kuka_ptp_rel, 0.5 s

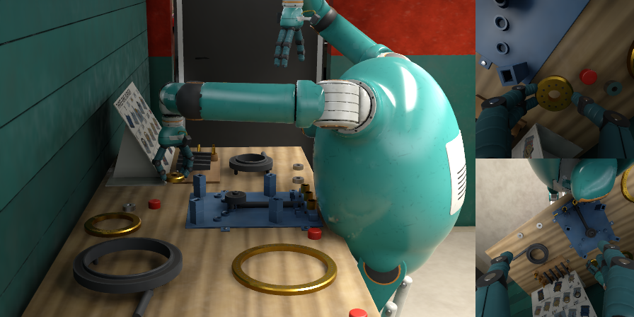R joints 113 54 -45 111 128 -114 6, 287 -102 404, 0 0 -100, 0 100 0, 126, tips 0 -75 146, 12 74 147, -12 74 147. L joints 91 42 -79 74 -88 82 115, 551 132 82, 1 0 -100, 42 91 1, 48, tips 0 33 145, 12 -33 146, -12 -32 146. Torso joints 482. Base. Camera -436 1548 628, 46 -84 -28, -88 -48 0

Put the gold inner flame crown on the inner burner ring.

R: PTP_REL {A1 -0.12, A2 -0.01, A3 -0.04, A4 -0.01, A5 -0.06, A6 0.03, A7 -0.07}
L: PTP_REL {A1 0.31, A2 10.40, A3 -0.02, A4 29.96, A5 0.06, A6 -0.96, A7 -0.30}
L: GRIP(33.7)
